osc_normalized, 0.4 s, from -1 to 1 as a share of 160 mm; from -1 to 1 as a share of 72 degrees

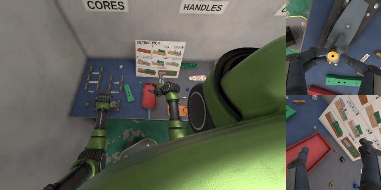R 480 -350 151, 78 -25 -58, 20 -77 60, 126, tips 0 -75 146, 12 74 147, -12 74 147. L 540 17 50, -2 0 -100, 99 -17 -2, 28, tips 0 23 129, 12 -21 131, -12 -22 131. Base. Head -28 63. Camera 88 -30 945, 39 -21 -89, -48 -88 0

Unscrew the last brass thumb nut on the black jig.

[0.000, 0.000, 0.000, 0.000, 0.000, 0.000, -1.00, 0.000, 0.000, 0.000, 0.000, 0.000, 0.000, 0.000, 0.000, 0.000, 0.000, -0.002, -0.005, 0.000, 0.000, 0.006, 0.68, 0.000, -0.025, 0.000, 0.000, 0.030, 0.000, 0.000, 0.027, 0.001, 0.000, 0.000, 0.000, 0.000, 0.000]
